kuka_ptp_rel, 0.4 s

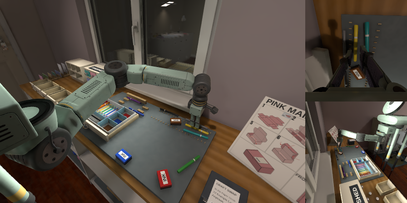R joints -18 103 95 87 89 82 17, 791 -238 78, 21 2 -98, -98 -6 -21, 21. Torso joints 584. Base. Camera 207 -396 563, 67 51 -54, 61 -79 0

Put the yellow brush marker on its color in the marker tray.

PTP_REL {A1 0.99, A2 -0.22, A3 0.07, A4 -1.01, A5 0.20, A6 -0.27, A7 0.69}
